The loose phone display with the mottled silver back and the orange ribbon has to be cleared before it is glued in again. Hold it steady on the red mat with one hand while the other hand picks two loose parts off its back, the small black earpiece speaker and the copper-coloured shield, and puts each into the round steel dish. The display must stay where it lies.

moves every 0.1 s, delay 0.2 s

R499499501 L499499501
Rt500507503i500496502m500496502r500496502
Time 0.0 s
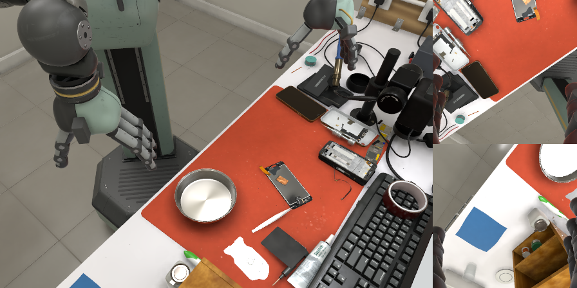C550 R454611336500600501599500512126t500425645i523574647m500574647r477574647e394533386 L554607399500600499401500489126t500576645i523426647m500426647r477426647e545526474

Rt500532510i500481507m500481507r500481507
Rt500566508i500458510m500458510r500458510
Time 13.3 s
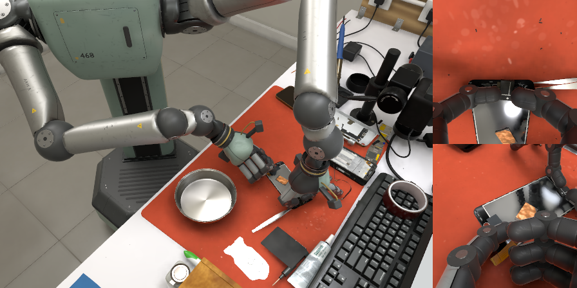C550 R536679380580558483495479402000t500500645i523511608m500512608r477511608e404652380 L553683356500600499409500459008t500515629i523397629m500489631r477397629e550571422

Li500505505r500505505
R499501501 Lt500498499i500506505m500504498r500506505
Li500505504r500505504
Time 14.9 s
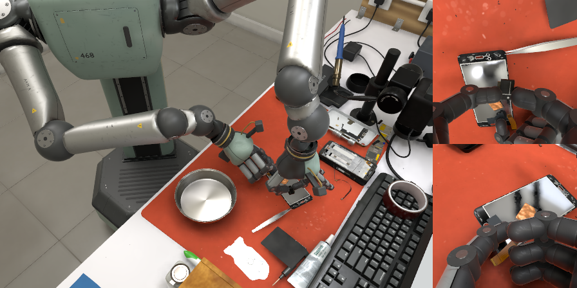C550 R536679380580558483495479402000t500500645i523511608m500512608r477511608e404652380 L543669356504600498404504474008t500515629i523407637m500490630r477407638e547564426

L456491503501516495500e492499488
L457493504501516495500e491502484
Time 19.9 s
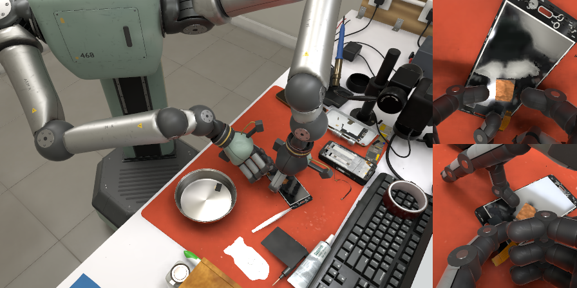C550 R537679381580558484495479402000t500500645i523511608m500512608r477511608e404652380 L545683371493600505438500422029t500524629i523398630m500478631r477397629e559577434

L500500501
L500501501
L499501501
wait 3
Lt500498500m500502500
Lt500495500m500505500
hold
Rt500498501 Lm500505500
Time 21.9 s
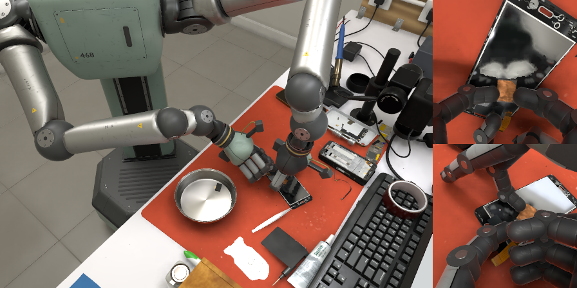C550 R537679381580558484495479402000t500500645i523511608m500512608r477511608e404652380 L545683371493600505438500422012t500517629i523399631m500487631r477398629e559578434

Li500503502r500506505
L499500500r500506504
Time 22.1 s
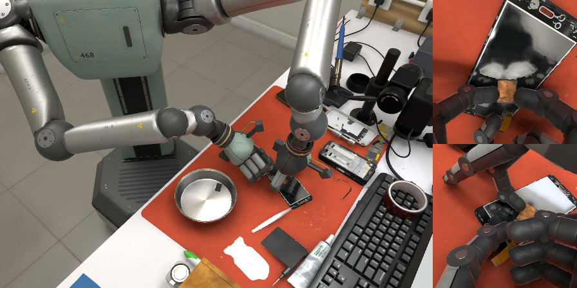C550 R537679381580558484495479402000t500500645i523511608m500512608r477511608e404652380 L545683372493600506438500422012t500517628i523402633m500487630r477402633e559578434

Li500503503m500504498r500503502
L499498501i500506505
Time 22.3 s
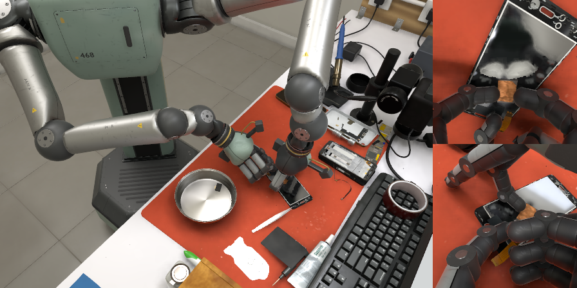C550 R537679381580558484495479402000t500500645i523511608m500512608r477511608e404652380 L545683372494600506438501422012t500518629i523402633m500488631r477404635e559577434

L499495500r500503502
L499490499499501500500i500505503
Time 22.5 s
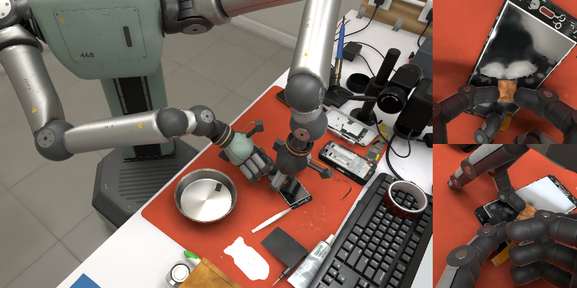C550 R537679381580558484495479402000t500500645i523511608m500512608r477511608e404652380 L545683372494600506438501422012t500517629i523402633m500488631r477407637e559577434

L497482497499503500500i500501501r500503502
L494476494499507499500
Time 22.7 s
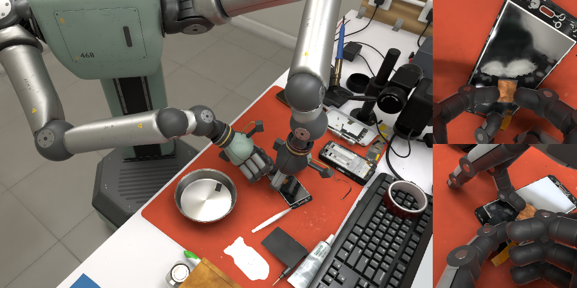C550 R537679381580558484495479402000t500500645i523511608m500512608r477511608e404652380 L545682372493600506438500422012t500518629i523404635m500488631r477407637e559577434

L489473486498513498500
L484475478498517497500
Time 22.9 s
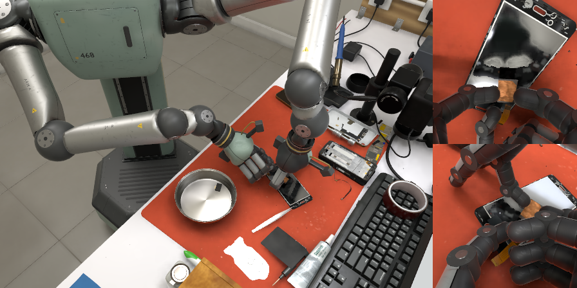C550 R537679381579558484495479402000t500500645i523511608m500512608r477511608e404652380 L544679371494600505436500423012t500518629i523409638m500488631r477410639e558576435

L481481475498518497500
L480487475498518497500
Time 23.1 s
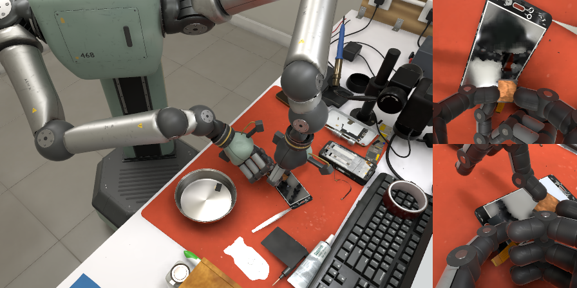C550 R537679381579558483495479402000t500500645i523511608m500512608r477511608e404652380 L542673368495600504429500429012t500518629i523406637m500488631r477410639e556572433

L481490475498518497500
L480492476498518497500e485498477
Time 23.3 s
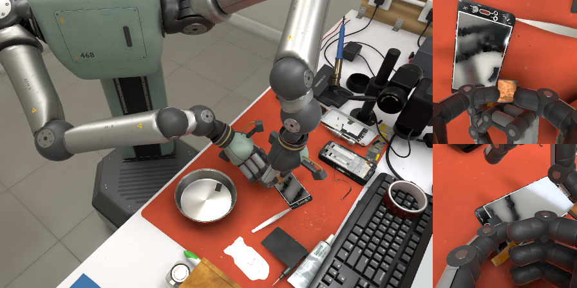C550 R537679381580558484495479402000t500500645i523511608m500512608r477511608e404652380 L538669362498600503420501440012t500518629i523406636m500488631r477410639e551567428

L478493479498519496500e490506478
L476494482498519496500e490506480
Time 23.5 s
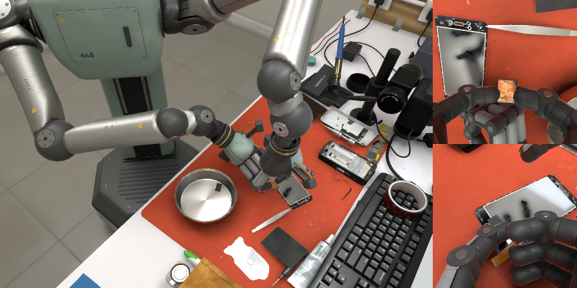C550 R537679381580558484495479402000t500500645i523511608m500512608r477511608e404652380 L533666355502600502411503454012t500518629i523406636m500488631r477410639e545565421

L473494485499519496500e486501481
L471495489499518496500e486500482
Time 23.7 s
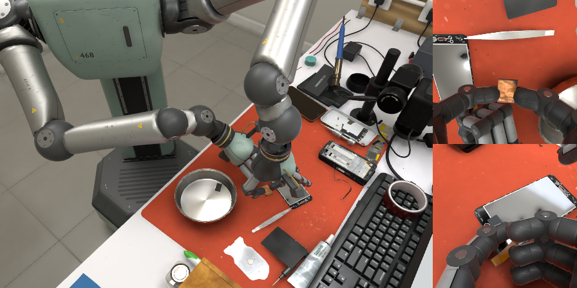C550 R537679381580558484495479402000t500500645i523511608m500512608r477511608e404652380 L530665352504600501407504464012t500518629i523406636m500488631r477410639e544565419

L469496494500518496500e487500484
L468496498500518496500e484497486
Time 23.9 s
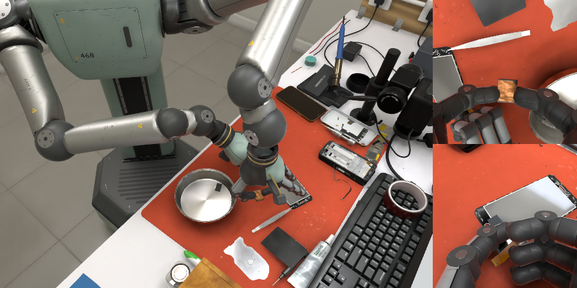C550 R537679381579558484495479402000t500500645i523511608m500512608r477511608e404652380 L524664348507600499403507478012t500518629i523406636m500488631r477410639e541566415

L466497503500518496500e483494489
L463498507500518496500e488501487
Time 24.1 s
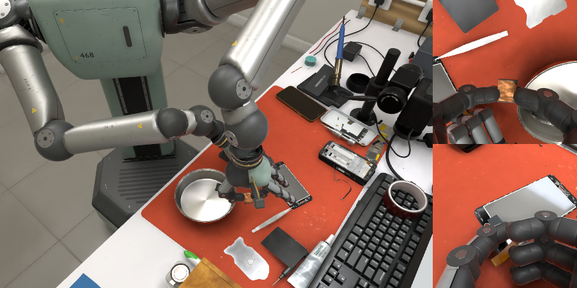C550 R537679381579558484495479402000t500500645i523511608m500512608r477511608e404652380 L517663346510599498401510492012t500518629i523406636m500488631r477410639e538565412

L460500509501518496500e495516481
L462505510501517496500e498528476
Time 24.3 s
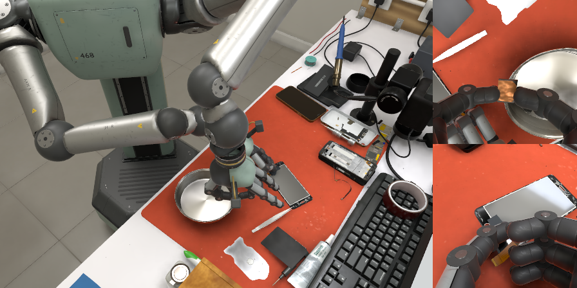C550 R537679381580558484495479402000t500500645i523511608m500512608r477511608e404652380 L510663346513599496401513505012t500518629i523406636m500488631r477410639e534564410

L469512508501510497500e499532477
L480514505500504499500e499528482
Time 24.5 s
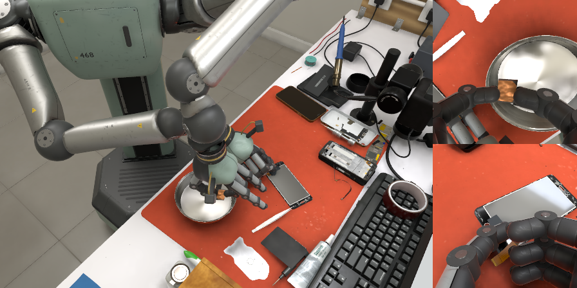C550 R536679381579558483495479402000t500500645i523511608m500512608r477511608e404652380 L502663348516599495403516519012t500518629i523406636m500488631r477410639e533566406

L490509503e500517490
hold
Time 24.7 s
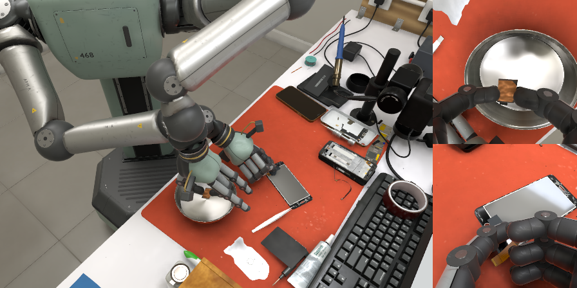C550 R537679381580558484495479402000t500500645i523511608m500512608r477511608e404652380 L495665350518598494406519527012t500518629i523406636m500488631r477410639e533573401

hold
hold
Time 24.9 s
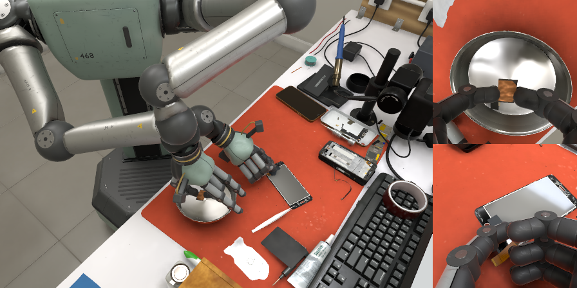C550 R537679381580558484495479402000t500500645i523511608m500512608r477511608e404652380 L492668350518598494406519529012t500518629i523406636m500488631r477410639e533577399

Rt500498502 L500507500
L502515500501500500500
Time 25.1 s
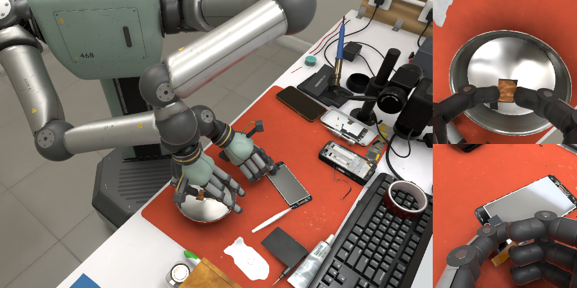C550 R537679381579558483495479402000t500500645i523511608m500512608r477511608e404652380 L492668350518598494406519528012t500518629i523406636m500488631r477410639e533577399

L505520500
L506520499
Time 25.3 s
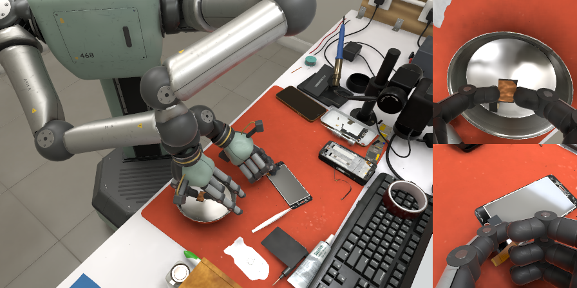C550 R536679381579558484495479402000t500500645i523511608m500512608r477511608e404652380 L493671350518598494406519529012t500518629i523406636m500488631r477410639e533579398

L506517499500499500500e500505497
L504511500
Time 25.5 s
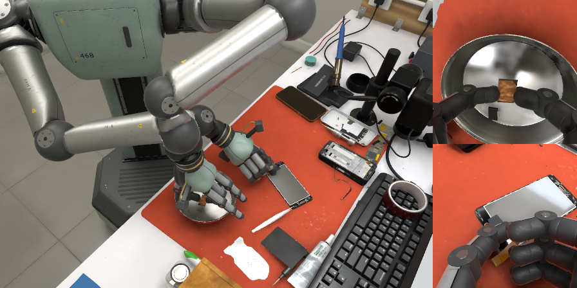C550 R536679381580558484495479402000t500500645i523511608m500512608r477511608e404652380 L494675350518598495406519529012t500518629i523406636m500488631r477410639e533580398

Rt500497501 L502506500
hold
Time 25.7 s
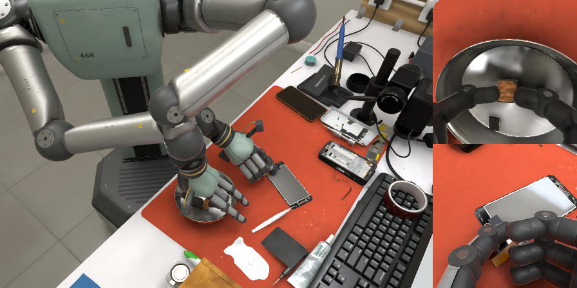C550 R537679381579558484495479402000t500501645i523511608m500512608r477511608e404652380 L495678350518598495406519528012t500518629i523406636m500488631r477410639e534581397

hold
L499499501m500503498r500501500
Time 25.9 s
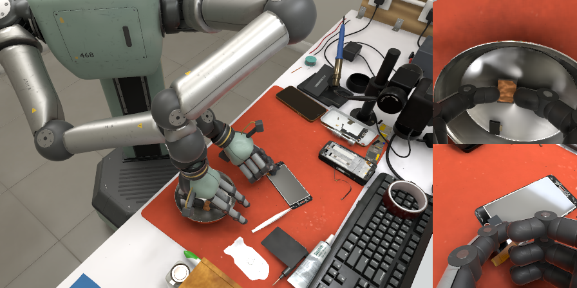C550 R537679381580558483495479402000t500500645i523511608m500512608r477511608e404652380 L496679350518598495406518528012t500517629i523406636m500488631r477410639e534581397

R499501501 L499498501t500499500m500501500
R498496501 Lt500501500m500499500r500499500
R497490500 L499496501r500499500
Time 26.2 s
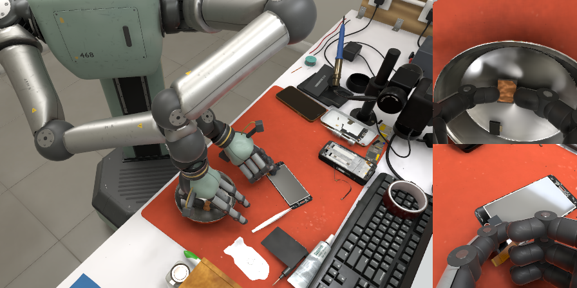C550 R537679381580558483495479402000t500500645i523511608m500512608r477511608e404652380 L496679350518598495406518528012t500517629i523406636m500487631r477411639e534581397

R494481500t500499500 L497488501t500502500m500498500
R490475501t500501499 L494479502t500504500i500497497m500495500r500496497e497493502
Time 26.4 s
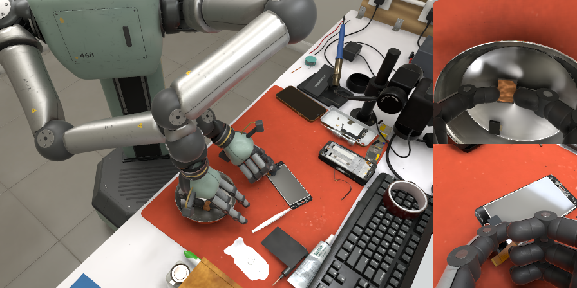C550 R536679380579559483495479402000t500499646i523511608m500512608r477511608e404652380 L496679350518598495406518528012t500517629i523406636m500487631r477410639e534581397

R483471500 L492469503500500499500t500507500i500494495m500492500r500492494e498492503
R478470499 L492462503i500496496m500491500r500491493e497487505
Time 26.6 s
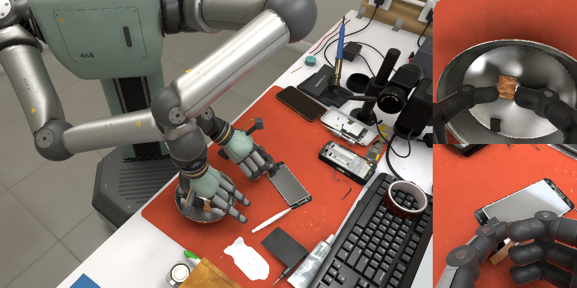C550 R535675380579559484495479402000t500498646i523511608m500512608r477511608e404651380 L496677350518598495406518528014t500518629i523406636m500487631r477410639e534580398

R476472498t500501500 L494460504499500500500t500504500i500493494m500494500r500492493e497480509
R478478499 L497474503i500493494r500494495e499485508
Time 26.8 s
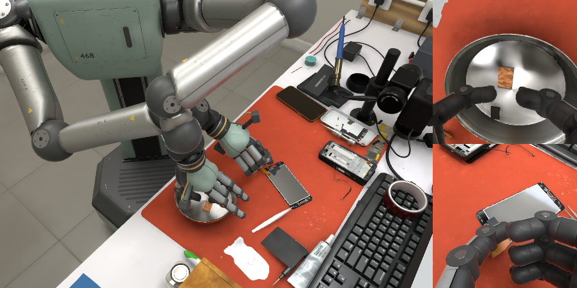C550 R532669380579559484495479402000t500499645i523511608m500512608r477511608e403650378 L494671350518598495406519528020t500521629i523405636m500483631r477407637e533578398

R486486500
L500500500501500500500i500496496
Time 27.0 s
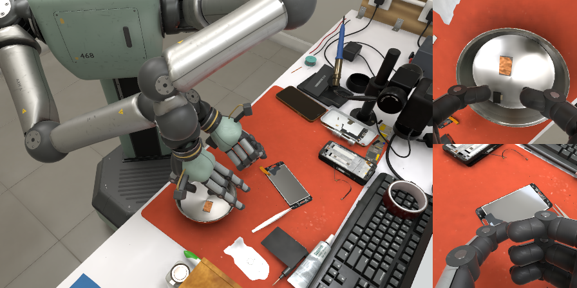C550 R527663380579559483495479402000t500499645i523511608m500512608r477511608e401648377 L493662351518598494406519528028t500524629i523404635m500478631r477402633e533574401

Li500498498
hold
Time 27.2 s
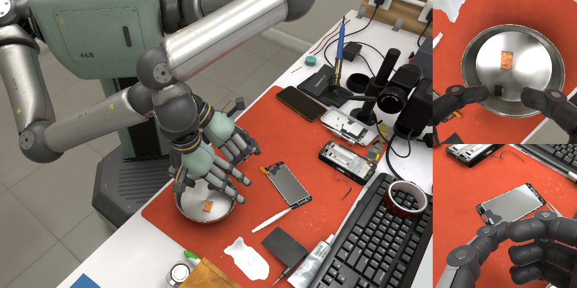C550 R524660380579559483495479402000t500500645i523511608m500512608r477511608e399648375 L493660351518598494406519528029t500525629i523399631m500477631r477398630e533572401

R499498501 L499498502
R499494501e499493499 L499494502e500496500
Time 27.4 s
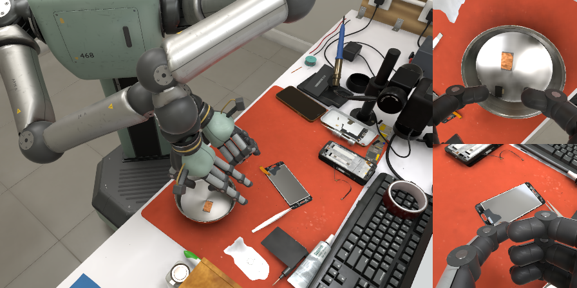C550 R524660379579559484495479402000t500500645i523511608m500512608r477511608e399648375 L493660351518598495406518528030t500525629i523398630m500477631r477398629e533572401

R499486501e499485499 L499486501e500488500
R499479501e500479499 L499478500e500481500
